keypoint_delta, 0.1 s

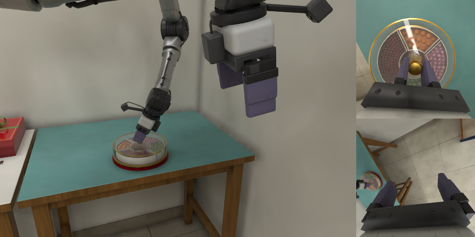R 99 97 377, 21 96 16, 19 12 -97, 94. L -146 430 931, -44 90 6, 13 -1 99, 29. Base. Camera 1317, 0 35 94, 100 -1 0

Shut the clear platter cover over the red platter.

R500500500 L501505500500499496501499505 B500500500
